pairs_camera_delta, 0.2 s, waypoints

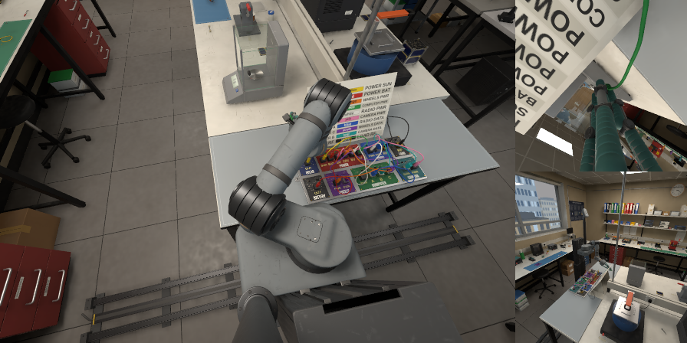R 161 -255 945, -11 -56 82, 5 82 56, 15. Base. Camera 1712, 0 -46 -89

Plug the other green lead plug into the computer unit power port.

position x=+4 y=-51 z=-103 rotation rx=+0.6 ry=-0.5 rz=-0.3 grip=-5 | base forward=+0 left=+0 turn_left=+0.0
